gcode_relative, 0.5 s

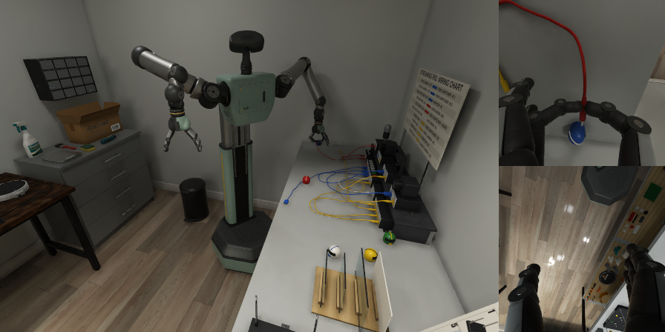R 268 -468 347, 0 0 -100, 42 91 0, 126, tips 0 -75 145, 23 74 147, 0 74 147, -23 74 147. L 92 589 68, 3 5 -100, -76 -65 -6, 1, tips 0 13 127, 23 -78 145, 0 -6 130, -23 -78 145. Base. Camera 1271 -719 764, -76 45 -46, 52 85 -2

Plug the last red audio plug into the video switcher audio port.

T1 G91 G1 X-0.1 Y-0.8 Z-0.3
T2 G91 G1 X73.5 Y0.6 Z33.0 A3.2 B-4.1 C-23.4 S0.0
